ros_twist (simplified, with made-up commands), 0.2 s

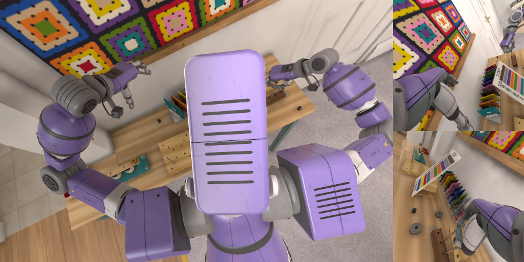R 473 -280 134, 5 6 -100, 52 85 7, 0, tips 18 37 105, 19 53 108, 7 44 68, -10 40 60. L 441 197 406, 17 0 -98, -81 58 -14, 96, tips 15 12 123, 21 -106 124, 4 -106 125, -13 -107 122. Base. Camera 59 5 926, 36 8 -93, -19 -97 -16

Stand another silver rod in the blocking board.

right_twist: {linear: {x: -0.037, y: 0.107, z: 0.145}, angular: {x: 0.01, y: 0.06, z: 0.11}}
right_gripper: {position: 0.000}
right_thumb: {thumb_x: -0.004, thumb_y: 0.007, thumb_z: 0.000}
right_index: {index_x: 0.000, index_y: 0.000, index_z: 0.000}
right_middle: {middle_x: 0.000, middle_y: 0.000, middle_z: -0.007}
right_ring: {ring_x: 0.000, ring_y: 0.003, ring_z: -0.005}
left_twist: {linear: {x: 0.000, y: 0.000, z: 0.000}, angular: {x: 0.00, y: 0.00, z: 0.00}}
left_gripper: {position: 0.096}
left_thumb: {thumb_x: 0.000, thumb_y: 0.000, thumb_z: 0.000}
left_index: {index_x: 0.000, index_y: 0.000, index_z: 0.000}
left_middle: {middle_x: 0.000, middle_y: 0.000, middle_z: 0.000}
left_ring: {ring_x: 0.000, ring_y: 0.000, ring_z: 0.000}
cmd_vel: {linear: {x: 0.000, y: 0.000}, angular: {z: 0.00}}
